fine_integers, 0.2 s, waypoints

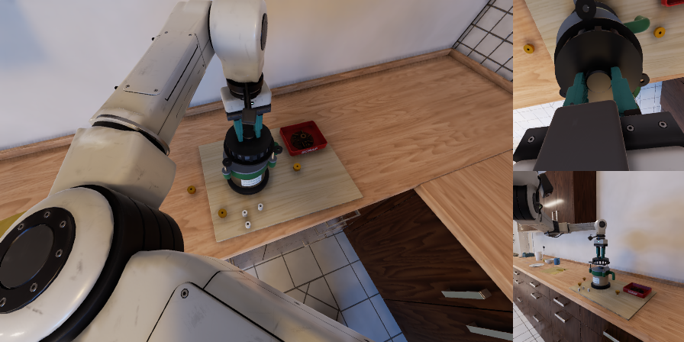R 834 117 241, -1 -1 -100, 4 -100 1, 35. Base. Head -14 59. Camera 508 178 601, 50 -13 -86, -25 -97 0
83447,11650,24064,31348,651,-117,3475,0,0,0,-2496,10257

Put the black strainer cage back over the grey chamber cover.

84293,12478,23721,31404,627,0,0,2,7,1,-2481,10250
